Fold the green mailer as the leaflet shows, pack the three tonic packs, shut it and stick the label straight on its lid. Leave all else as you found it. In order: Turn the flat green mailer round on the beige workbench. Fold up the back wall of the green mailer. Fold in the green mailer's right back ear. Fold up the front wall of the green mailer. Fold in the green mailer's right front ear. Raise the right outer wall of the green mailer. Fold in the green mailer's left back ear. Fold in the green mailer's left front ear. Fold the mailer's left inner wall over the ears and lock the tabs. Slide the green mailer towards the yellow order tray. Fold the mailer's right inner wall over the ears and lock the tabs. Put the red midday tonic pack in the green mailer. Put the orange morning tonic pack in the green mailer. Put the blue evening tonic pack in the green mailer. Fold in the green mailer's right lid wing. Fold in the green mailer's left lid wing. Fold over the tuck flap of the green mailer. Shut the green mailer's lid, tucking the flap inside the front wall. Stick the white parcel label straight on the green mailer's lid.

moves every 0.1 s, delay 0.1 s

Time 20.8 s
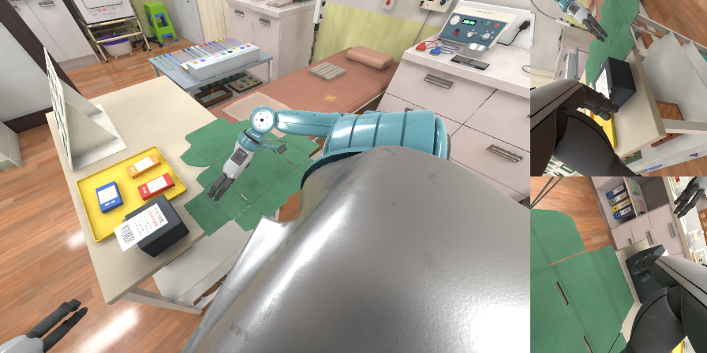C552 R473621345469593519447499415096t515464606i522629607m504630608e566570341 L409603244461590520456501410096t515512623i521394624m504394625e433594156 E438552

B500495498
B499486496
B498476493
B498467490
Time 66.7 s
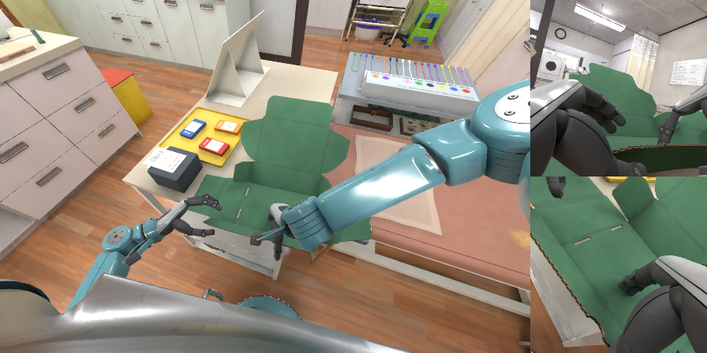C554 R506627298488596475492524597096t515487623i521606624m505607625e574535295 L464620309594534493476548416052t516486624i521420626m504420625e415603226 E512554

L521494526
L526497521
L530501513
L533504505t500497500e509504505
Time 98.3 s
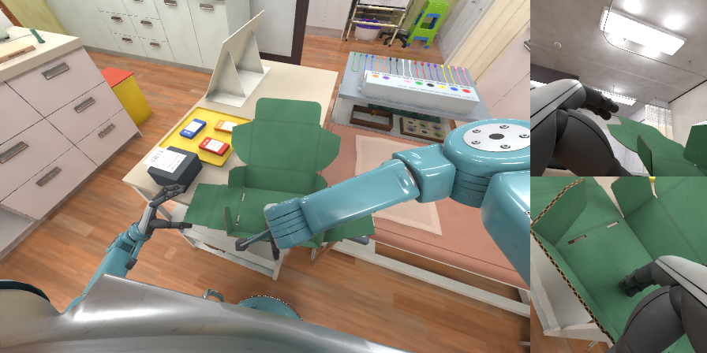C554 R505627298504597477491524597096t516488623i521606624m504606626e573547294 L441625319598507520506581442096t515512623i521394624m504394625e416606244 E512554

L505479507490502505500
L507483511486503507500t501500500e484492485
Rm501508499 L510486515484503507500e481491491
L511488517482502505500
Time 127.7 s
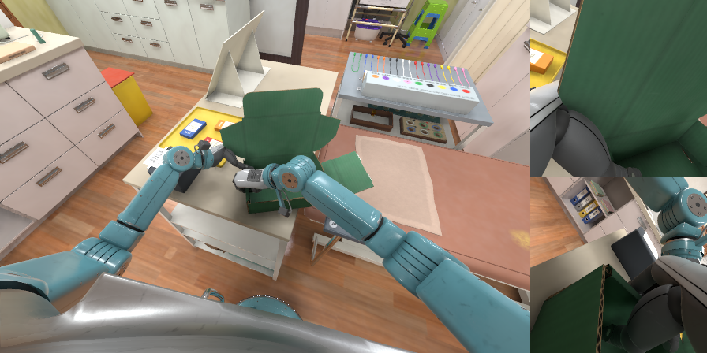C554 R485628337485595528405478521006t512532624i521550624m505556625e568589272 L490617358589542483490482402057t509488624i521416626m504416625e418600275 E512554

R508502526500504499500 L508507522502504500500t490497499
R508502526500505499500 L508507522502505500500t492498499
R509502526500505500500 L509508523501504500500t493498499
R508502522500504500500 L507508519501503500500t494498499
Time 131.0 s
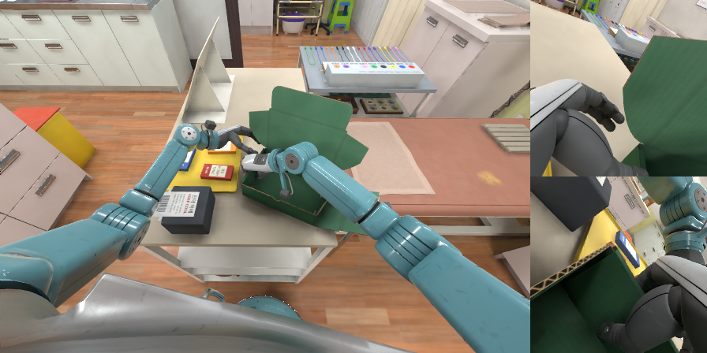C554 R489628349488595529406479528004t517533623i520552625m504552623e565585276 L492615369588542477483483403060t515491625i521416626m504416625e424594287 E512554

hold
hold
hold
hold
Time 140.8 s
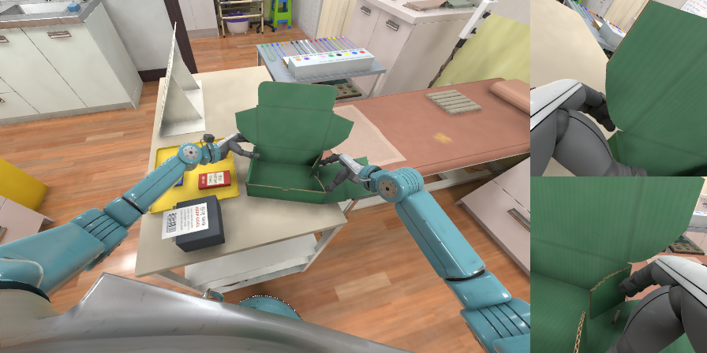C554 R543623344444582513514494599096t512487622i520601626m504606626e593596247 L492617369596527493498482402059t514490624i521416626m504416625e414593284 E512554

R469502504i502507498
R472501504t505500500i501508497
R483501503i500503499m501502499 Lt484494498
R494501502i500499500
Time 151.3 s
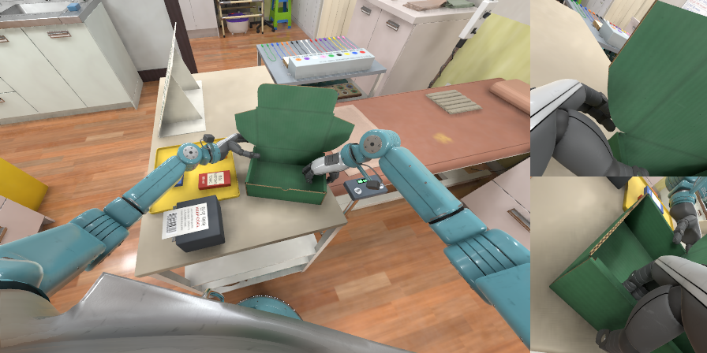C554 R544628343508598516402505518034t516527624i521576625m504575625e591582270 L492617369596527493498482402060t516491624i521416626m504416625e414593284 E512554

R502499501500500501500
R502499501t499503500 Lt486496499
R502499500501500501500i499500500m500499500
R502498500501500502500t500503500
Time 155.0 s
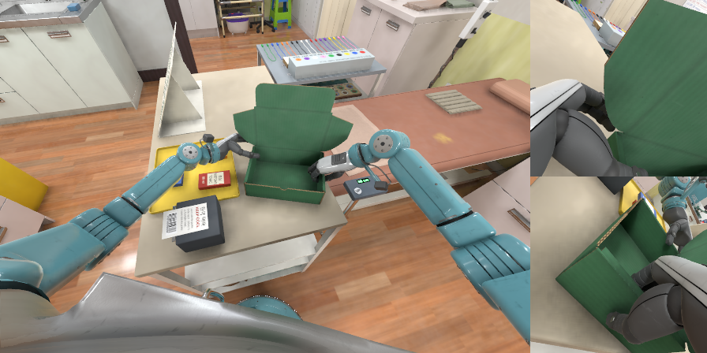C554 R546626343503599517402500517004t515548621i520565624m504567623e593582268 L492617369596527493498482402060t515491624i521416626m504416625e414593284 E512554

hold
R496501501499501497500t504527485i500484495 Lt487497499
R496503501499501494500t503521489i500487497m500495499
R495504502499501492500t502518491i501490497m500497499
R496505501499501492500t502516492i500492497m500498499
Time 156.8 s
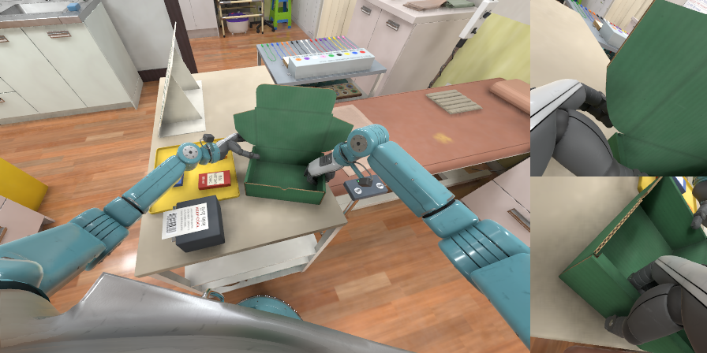C554 R545629343526596512405523521010t514543623i521567624m504568625e589580272 L492618369596527493498482402082t515501625i521404626m504404625e414593284 E512554

R500485501502505504500t500499500i500503500m500504500 L500499496498501505500t488510497
R500472501503511508500t500493500i500506501m500506500 L500491496494501509500t489506497
R500467500504514510500t501478501i500513501m500512501 L499484498492501510500
R501466500504514510500t501473501i500517501m500515501 L495482500492500510500t501499500
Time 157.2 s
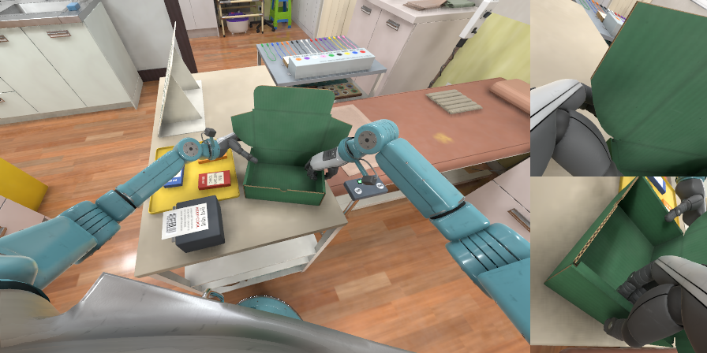C554 R545620343519597513407513534024t514535623i521574625m504575625e593580270 L492615368593536489499473404093t504511622i521403626m504402625e409588287 E512554

R501466501504514510500i500512501m500510501e513497492 L478487503494499508500t509495502
R502468501503514511500i500505500m500504500 L461493506497499506500t510494503
R511477499500513512500t500495500i500499500m500498500 L452496507498499505500t508496502
R521489497497511514500i500497500m500497500 L455497505499499506500
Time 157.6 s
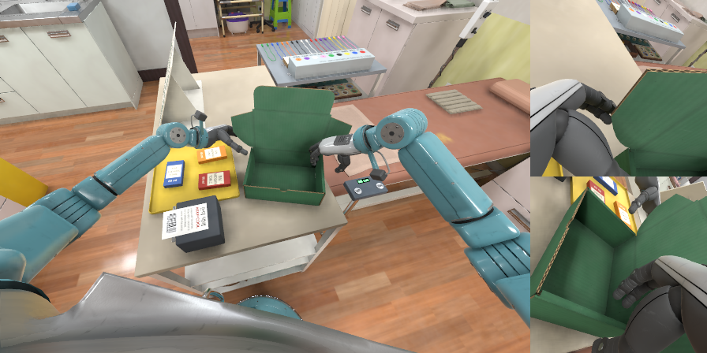C554 R548607343503599513416496554055t515514624i521584625m504584626e598579266 L475611370588545488504467406088t514505624i521403626m504402625e401582288 E512554

R527495498496511515500i500496500m500496500 L471498495501500511500t502499500
R527497500496511515500 L488500485502501516500e480484497
R526500502496510515500 L496501480503501518500
R525503506496510515500 L497501479503501518500
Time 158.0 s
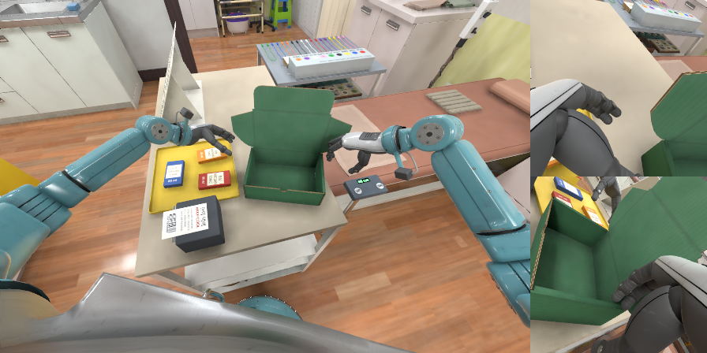C554 R557605343485599509426483565053t515513624i521581625m504581626e603581259 L469611365578562489509471405087t515504624i521403626m504402625e392575286 E512554

R525505508495511515500 L498501478503501518500
R525506508495511515500 L498501479503502518500
R524506508496511515500 L498502479503502518500
R523505509496511515500 L497502479503501518500
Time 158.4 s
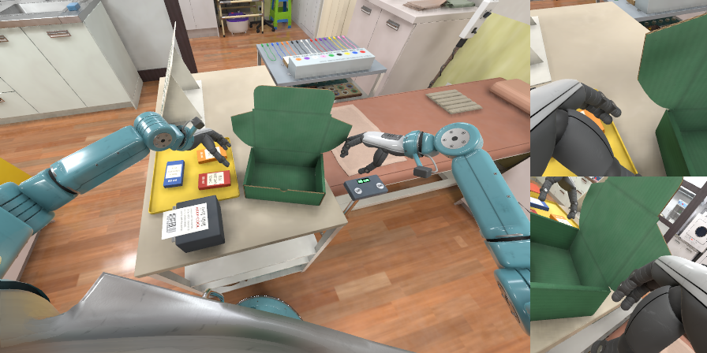C554 R566607346465593506443473578053t515513624i521581625m504581626e604582256 L467612356559580491514479403087t515505624i521403626m504402625e389573285 E512554

R520505510496511515500 L498502479503501518500
R516504512496511515500 L498502480503501518500
R507501516496511515500 L497504482503501518500
R498498520496511515500 L495506486503501518500
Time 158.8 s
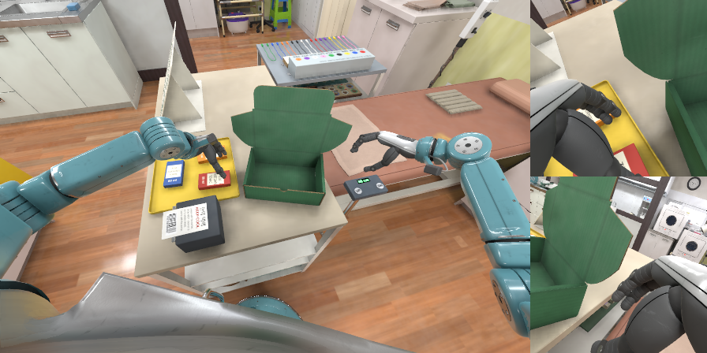C554 R572608351446584508463468587053t515513624i521581625m504581626e602583258 L465614348535593495518488402087t515505624i521403626m504402625e390573286 E512554

R492497522496511515500 L492509492502501518500
R490498521496511514500 L490512497502501518500
R487498517496511514500 L489514500503502518500
R482499512496511515500 L489514501503502517500
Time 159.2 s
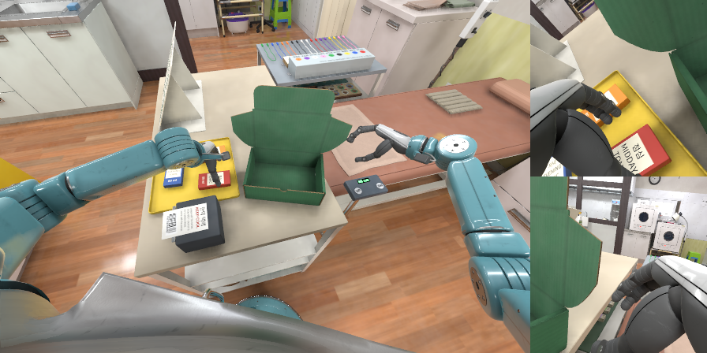C554 R567606360430571513484468593053t515513624i521581625m504581626e596585262 L460619346510600498518497402087t515505624i521403626m504402625e394575289 E512554

R477500506496511515500 L493509501502501511500
R476501502496510514500
R484500500498506509500
hold
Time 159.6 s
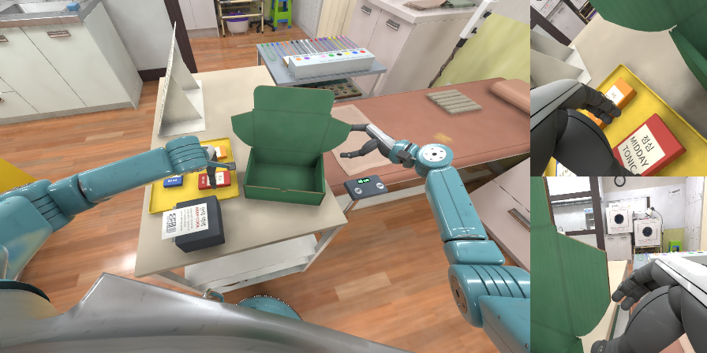C554 R558606362420557519503471596053t515513624i521581625m504581626e591590259 L458621346500600500518500402087t515505624i521403626m504402625e396576289 E512554

hold
R500500500500500500500
R500500500
L499502500t500496500i500502500m500503500
L497511500t500494500i500504500m500505500
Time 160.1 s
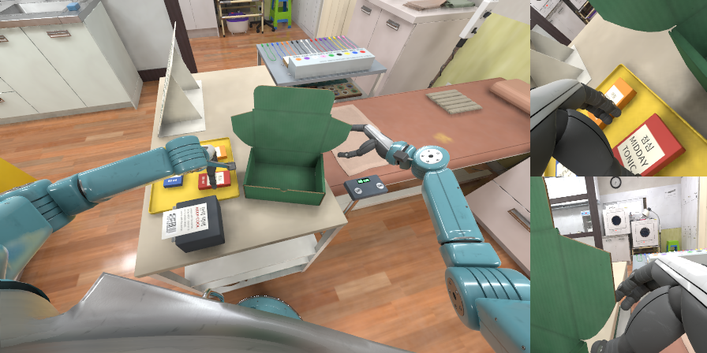C554 R558606362420557520503471596053t515513624i521581625m504581626e591591259 L458622346500600500518500402084t515503624i521404626m504403625e396576289 E512554

L496520500m500505500e498502496
L496522500t500495500i500504500m500505500
L498517500t500494500i500504500m500505500
L500510500m500505500
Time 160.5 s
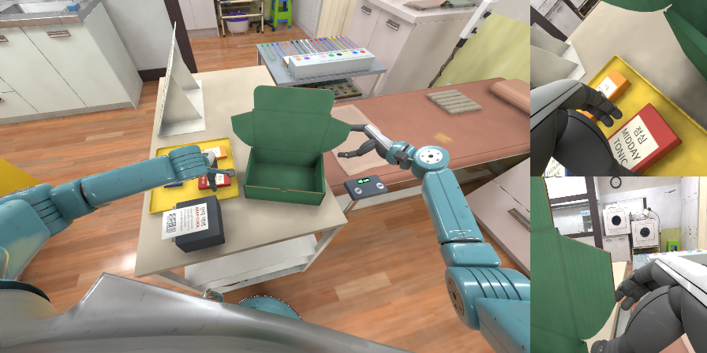C554 R558606362420557519503471596053t515513624i521581625m504581626e591590259 L457629346500600500518500402073t515497624i521408626m504409625e395577288 E512554

Lt500495500i500504500m500505500
Lt500495500i500504500m500505500
Lt500495500m500505500
Lt500495500i500504500m500505500
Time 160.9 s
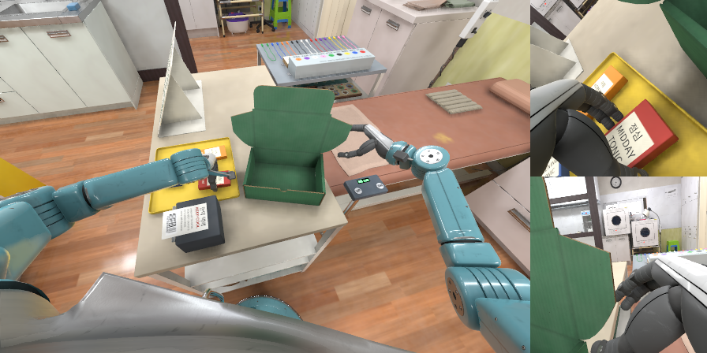C554 R558606362420557519503471596053t515513624i521581625m504581626e591590259 L457630346500600500518500402061t515490624i521413626m504416625e396577287 E512554

Lt500495500i500504500m500505500
Lt500496500i500504500m500505500
Lt500501500i500504500m500499500
Li500504500m500499500
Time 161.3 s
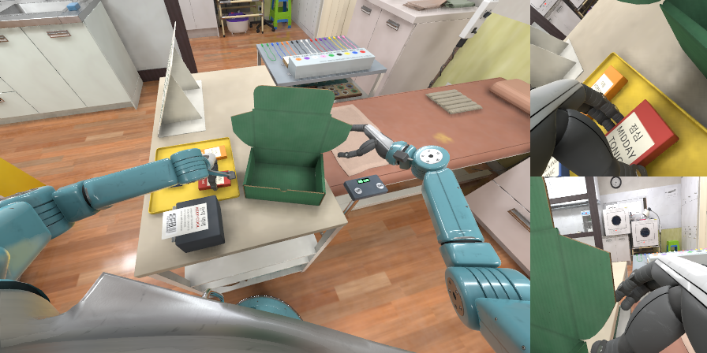C554 R558606362420557519503471596053t515513624i521581625m504581626e591591259 L457630346500600500518500402056t515489624i521417626m504418625e396577287 E512554

Li500504500
Lt500497500i500501500m500501500
Lt500492500i500502500m500503500
Lt501488499i500504499m500504499
Li500506499
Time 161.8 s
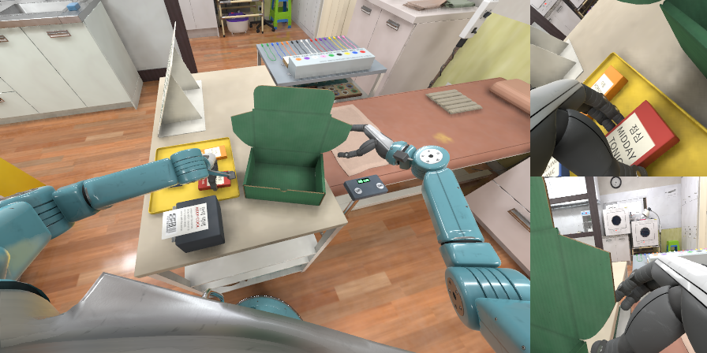C554 R558606362420557519503471596053t515513624i521581625m504581626e591591259 L457630346500600500518500402054t515487624i521419625m504418625e396577287 E512554

Lt501489499i500507499m500505499
hold
L500498500
L501488500
L502476500
L505464499
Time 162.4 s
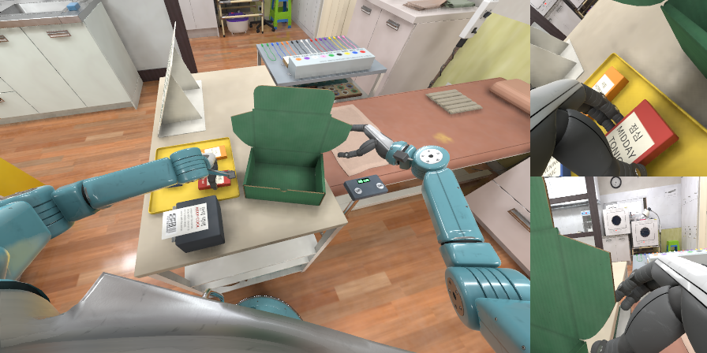C554 R558606362420557519503471596053t515513624i521581625m504581626e591590259 L457627346500600500518500402053t516487624i521419625m504419625e395576288 E512554

L507459499
L506471500
hold
L500499500
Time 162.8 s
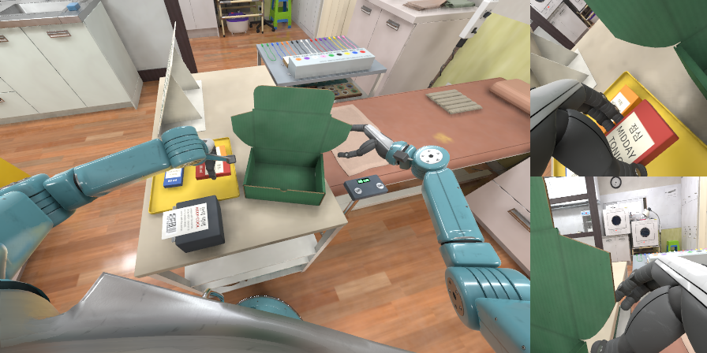C554 R558606362420557519503471596053t515513624i521581625m504581626e591591259 L459614346500600500518500402053t516487624i521419625m504419625e396574292 E512554

hold
L501499500500501500500
L506495503500507500500
L512490506500515500500e499491506
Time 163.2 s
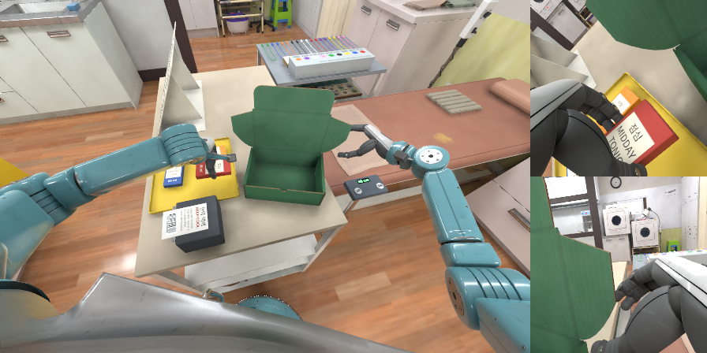C554 R558606362420557519503471596053t515513624i521581625m504581626e591590259 L460613346500600500514500401053t516487624i521419625m504419625e396574292 E512554

L515488507500519500500e499489507
L516488506500519500500e500490507
L516489505500519500500
L517490505500519500500
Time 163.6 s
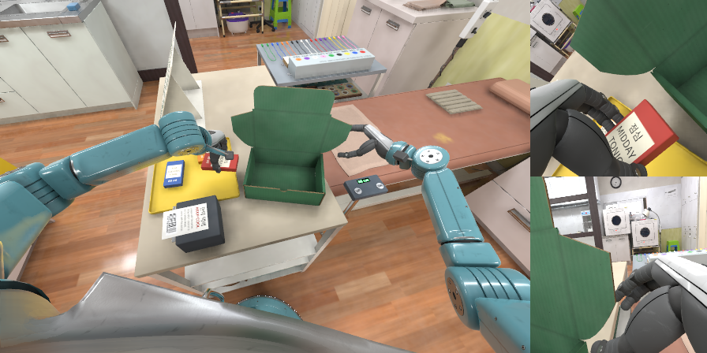C554 R558606362420557519503471596053t515513624i521581625m504581626e591590259 L468608349500600500483500402053t516487624i521419625m504419625e396570295 E512554

L518494503500519500500
L520497500500519500500
L520499498500519500500
L521500498500519499500
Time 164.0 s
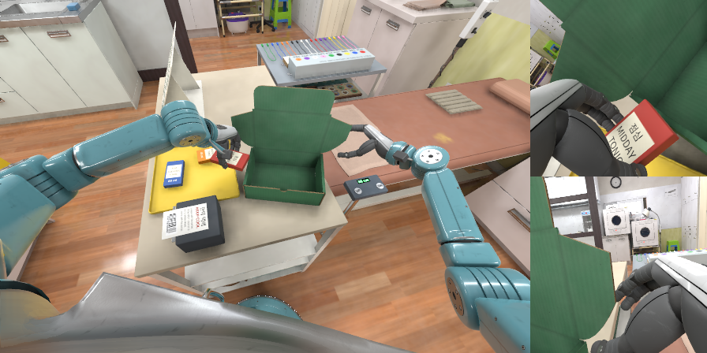C554 R558606362420557519503471596053t515513624i521581625m504581626e591591259 L475607349499600500459500409053t516487624i521419625m504419625e399569298 E512554

L521500498500519499500
L521500498500519500500
L520500498500519500500
L520499499500519500500
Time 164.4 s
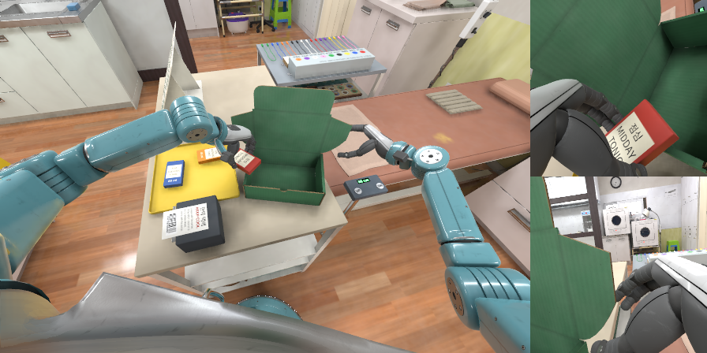C554 R558606362420557519503471596053t515513624i521581625m504581626e591591259 L484607349500600500435500424053t516487624i521419625m504419625e402568300 E512554

L521500499499519500500
L521500499499519500500t499489499
L521500498500519499500
L520499498500519499500
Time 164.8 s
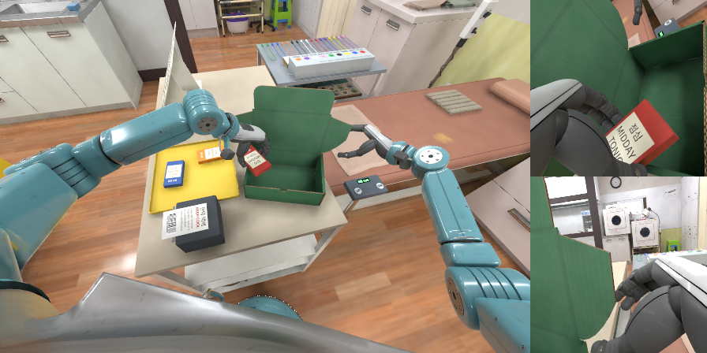C554 R558606362420557519503471596053t515513624i521581625m504581626e591590259 L493607348500600499417499445053t515487624i521419625m504419625e408568304 E512554

L520500498500519500500
L521500499500519500500
L521501500500519500500
L520503501501519500500
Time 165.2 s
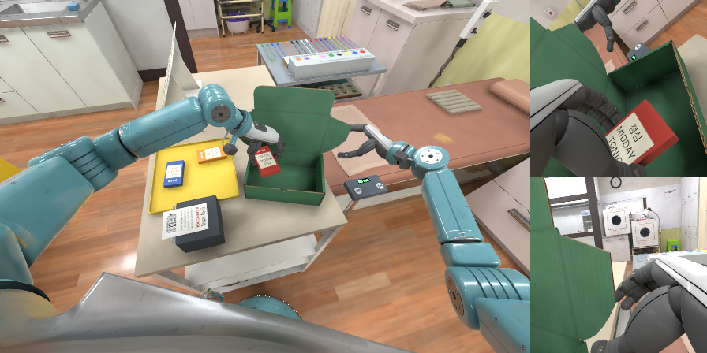C554 R558606362420557519503471596053t515513624i521581625m504581626e591591259 L501607348500600499405499470053t515487624i521419625m504419625e416567308 E512554

L520505501500519500500
L520506502500519500500
L519507503500519499500
L517510503500517500500
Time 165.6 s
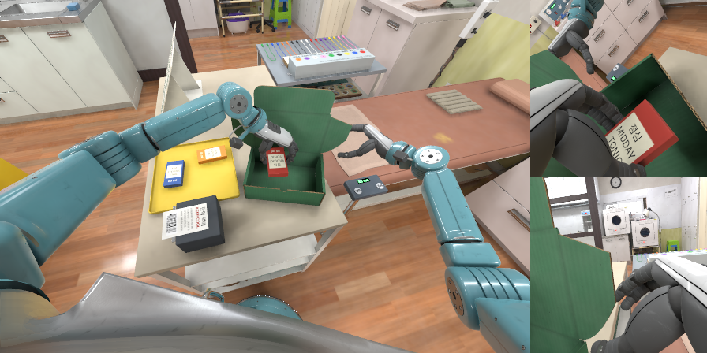C554 R558606362420557519503471596053t515513624i521581625m504581626e591591259 L510610349500600499400500498053t515487624i521419625m504419625e427567312 E512554

L513519501501512500500t501489499
L510529500501508500500
L506537500
L504537500
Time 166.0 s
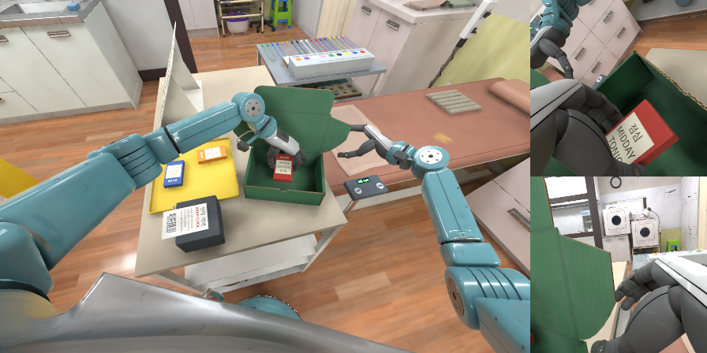C554 R558606362420557519503471596053t515513624i521581625m504581626e591590259 L514623349500600500401500511053t515487624i521419625m504419625e435570311 E512554

L502530500e507508496
R500500500 L501521500
L500510500
hold
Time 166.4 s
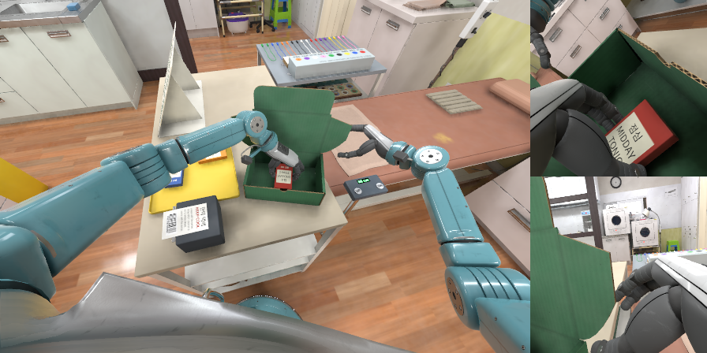C554 R558606362420557519503471596053t515513624i521581625m504581626e591590259 L515630349500600500401500511053t515487624i521419625m504419625e438573309 E512554

hold
Lt501492500i500505500m500503500
L500497500t500497500i500502500m500501500
L499487500t500501500i500499500m500499500
L497476499t500501500i500499500m500499500
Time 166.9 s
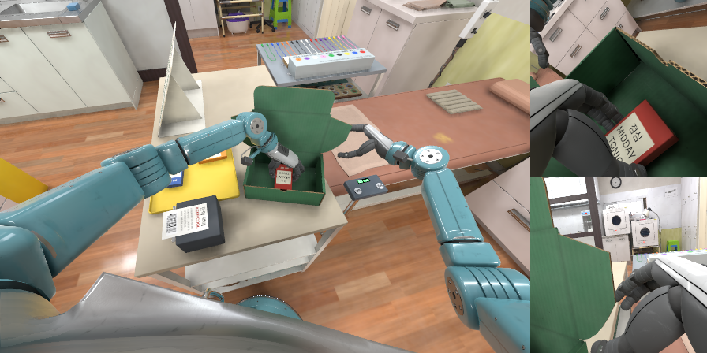C554 R558606362420557519503471596053t515513624i521581625m504581626e591590259 L515630349500600500401500511054t515488625i521419625m504418625e437573310 E512554

L494466497t500502500i500498500m500498500
L490462495t500502500i500497500m500497500
L482463495t500506500i500494500m500494500
L474467496t500511500i500489500m500489500
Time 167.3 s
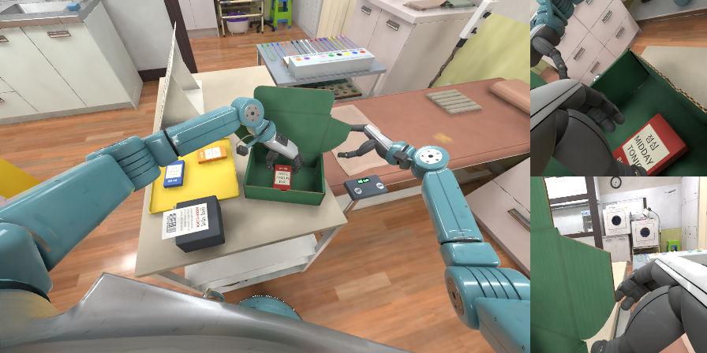C554 R558606362420557519503471596053t515513624i521581625m504581626e591590259 L511615347500600500401500511059t515490625i521416625m504415625e429568311 E512554

L465477497t500514500i500487500m500487500
L457487499m500491500
L452494500e461493490
L452497501499499500500
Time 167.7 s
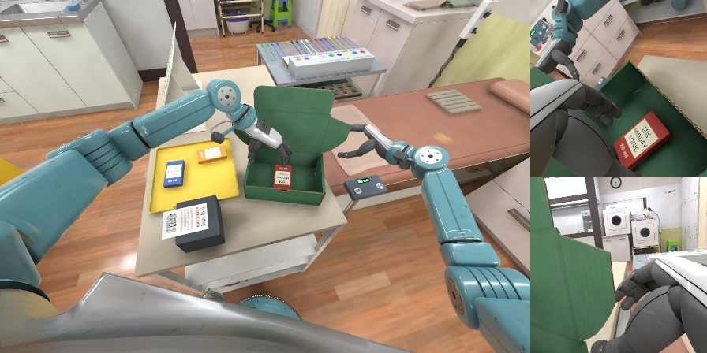C554 R558606362420557519503471596053t515513624i521581625m504581626e591591259 L496607346500600500401500511086t515504625i521402625m504403625e414565309 E512554

L465500506499492500500
L480503510500485500500
L488504512500481501500
L489504513500480500500
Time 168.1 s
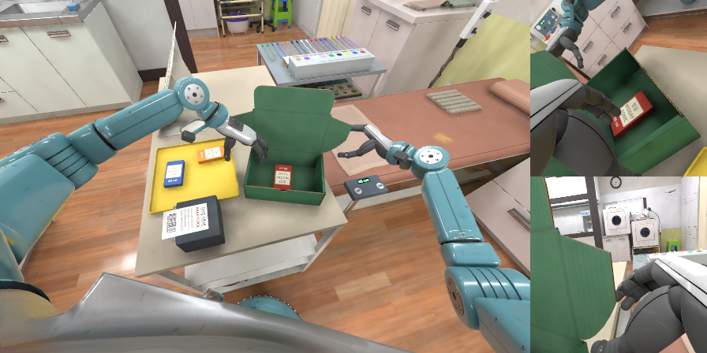C554 R558606362420557519503471596053t515513624i521581625m504581626e591590259 L483607349500600500400500496088t515505624i521402625m504402625e405564304 E512554

L488503513500480500500
L488504513500480500500
L488503513500480500500
L488503512500480500500
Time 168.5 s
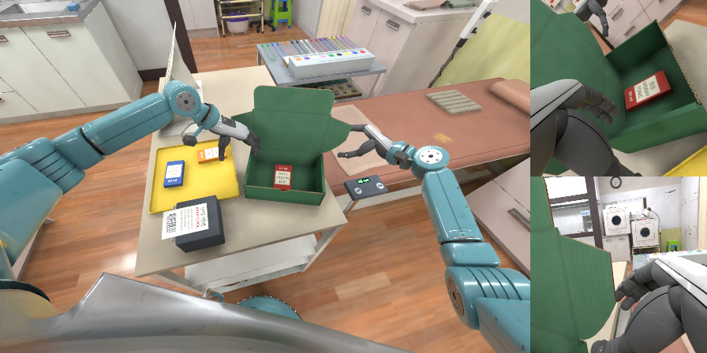C554 R558606362420557519503471596053t515513624i521581625m504581626e591591259 L478608354500600500406500467088t515505624i521402625m504402625e401564302 E512554

L488504512500480500500
L488504512500480500500
L488504513501480500500
L488504513500480500500
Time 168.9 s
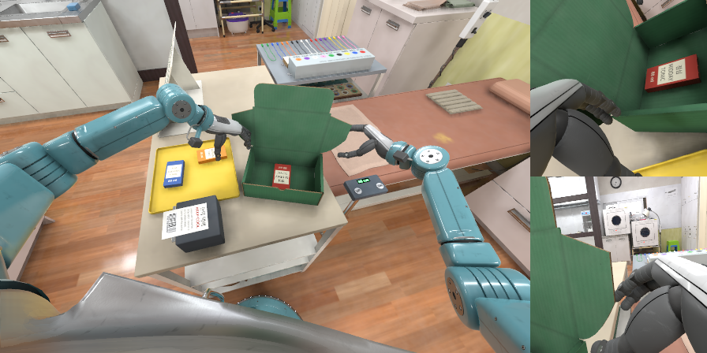C554 R558606362420557519503471596053t515513624i521581625m504581626e591590259 L472610360500600500419500441088t515505624i521402625m504402625e398564300 E512554

L488504512500480500500
L488503513500480500500m500499500
L488503513500480500500
L489503513500480500500
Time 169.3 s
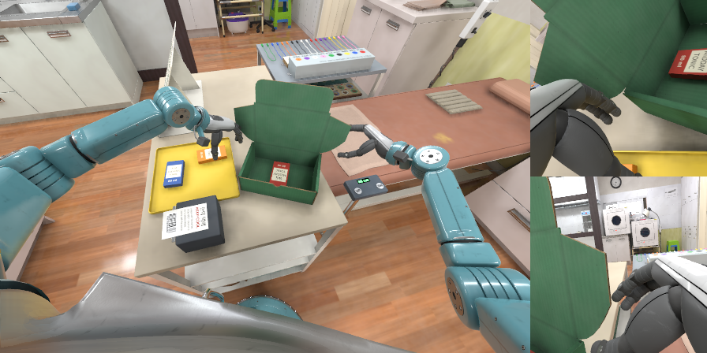C554 R558606362420557519503471596053t515513624i521581625m504581626e591590259 L467611365500600500440500420088t515505624i521402625m504402625e398566299 E512554

L489504512500480501500
L488504512500480501500e503501502
L488504512500480500500
L488505511501480500500
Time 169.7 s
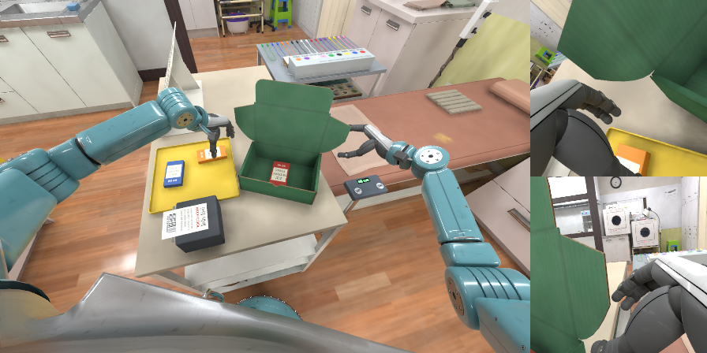C554 R558606362420557519503471596053t515513624i521581625m504581626e591591259 L462613371500600499469499405088t515505624i521402625m504402625e399567299 E512554

L488507508500480500500
L488509506500480500500
L487510504500480500500
L487511502500480501500
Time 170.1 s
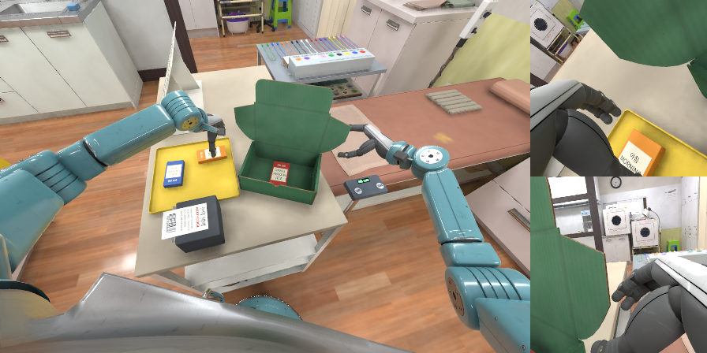C554 R558606362420557519503471596053t515513624i521581625m504581626e591590259 L456616374501600500498500400088t515505624i521402625m504402625e402570299 E512554

L488512501500480501500
L489512501501481500500
L493508501501488500500
hold
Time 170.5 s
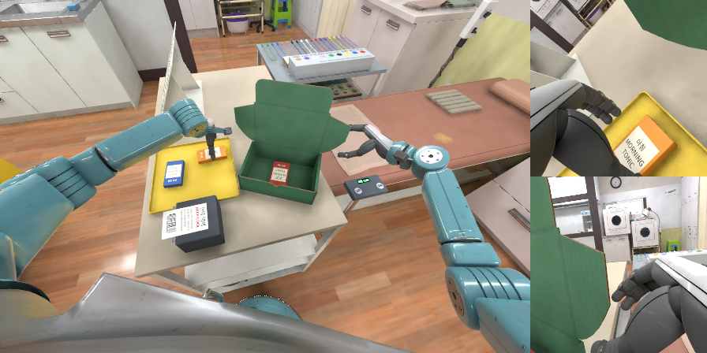C554 R558606362420557519503471596053t515513624i521581625m504581626e591590259 L452621374500600500522500403088t515505624i521402625m504402625e404573299 E512554

hold
hold
L498510500499498500500t500495500i500505500m500505500
L496520500499496500500
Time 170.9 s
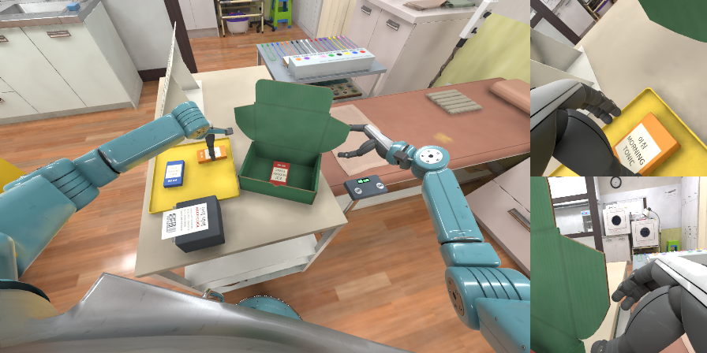C554 R558606362420557520503471596053t515513624i521581625m504581626e591590259 L452622374500600500525500403086t515504625i521403625m504402625e405573299 E512554

L496523499i500505500m500505500
L498518499500498500500t500496500i500505500m500505500
L500509500t500496500i500505500m500505500
L500503500t500496500i500505500m500505500
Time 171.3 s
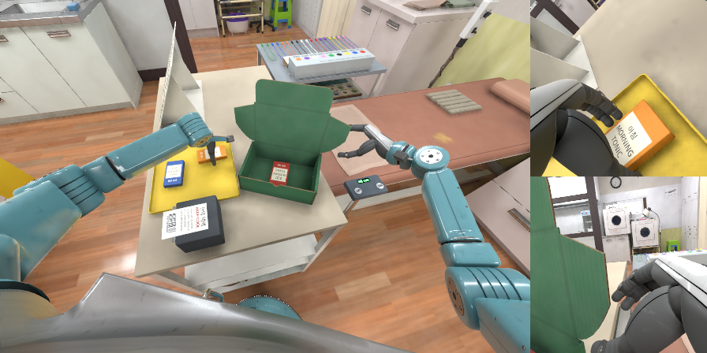C554 R558606362420557519503471596053t515513624i521581625m504581626e591590259 L451630374500600499528499404073t515498625i521410625m504409625e406576298 E512554

Lt500496500i500505500m500505500
Lt500496500i500505500m500505500
Lt500496500i500505500m500505500
Lt500496500i500505500m500505500
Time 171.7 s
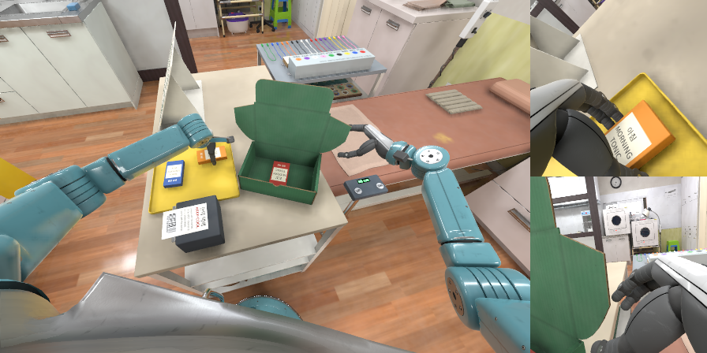C554 R558606362420557519503471596053t515513624i521581625m504581626e591590259 L451630374500600500528500404063t515494625i521416625m504415625e406576298 E512554

Lt500496500i500505500m500505500
Lt500496500i500505500m500505500
Lt500496500i500505500m500505500
Lt501500500i500501500m500501500
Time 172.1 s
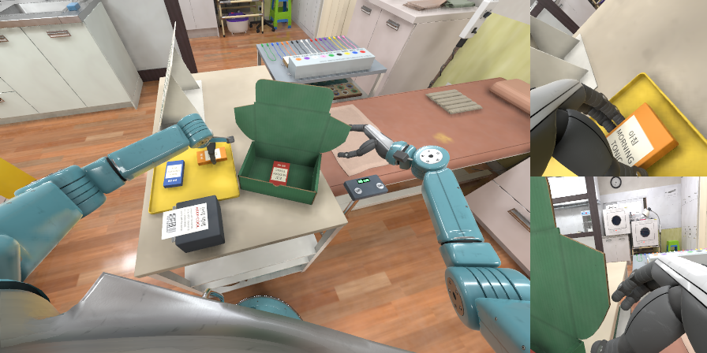C554 R558606362420557519503471596053t515513624i521581625m504581626e591590259 L451630374500600499528499404055t515491625i521421626m504421626e406576298 E512554

Lt500496500i500502500
Lt500491499i500504499m500502499
Lt500488499i500506499m500503499
hold
Lt500489499i500508499m500505499
hold
L501498500
L501488500
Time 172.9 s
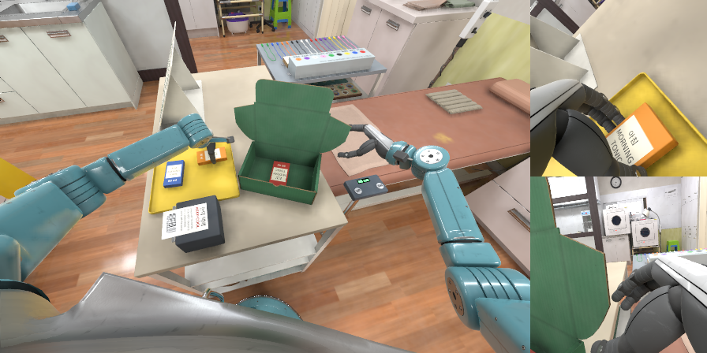C554 R558606362420557519503471596053t515513624i521581625m504581626e591590259 L451630374500600499528499404053t515489624i521421625m504421625e406576298 E512554

L503476500e497489506
L505463500
L507458499
L506471500
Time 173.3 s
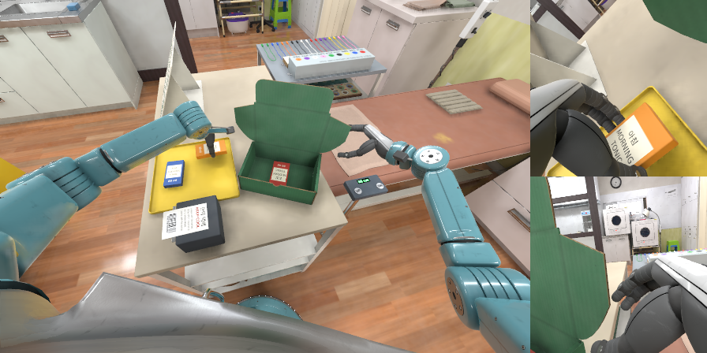C554 R558606362420557519503471596053t515513624i521581625m504581626e591590259 L453616374500600500528500404053t515489624i521421625m504421625e405571300 E512554

hold
L500499500
hold
L501499498500502500500
